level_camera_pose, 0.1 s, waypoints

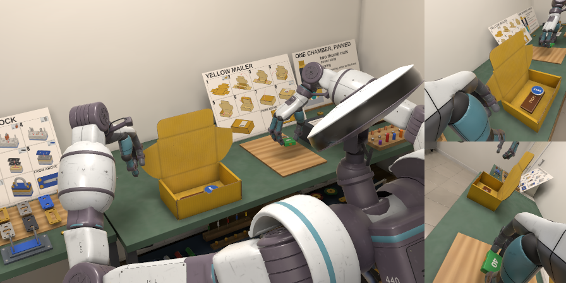R 233 875 1734, 0 100 0, -96 0 -28, 38, tips 21 28 153, 30 86 154, 6 86 154. L -269 762 1376, 26 97 -2, -7 0 -100, 36, tips 21 -30 153, 30 -86 155, 6 -86 155. Base. Camera 1849, -2 45 89, 100 5 0
R558719683500600500404500472038t500500500i500500500m500500500 L433690594526597498493500400036t500500500i500500500m500500500 B500500500

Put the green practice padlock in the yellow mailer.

R554712676500600500401500486023t502528492i500481494m500490497
